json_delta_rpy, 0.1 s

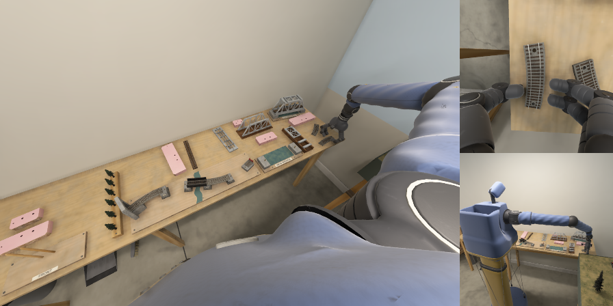R 584 -974 18, 1 0 -100, 99 12 1, 40, tips 0 -32 159, 15 31 160, -15 31 160. Base. Head -21 52. Camera 125 -39 835, 57 -21 -79, -36 -93 -1

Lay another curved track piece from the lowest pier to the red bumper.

{"arm": {"position": {"x": 0.2, "y": 0.0, "z": -4.8}}}
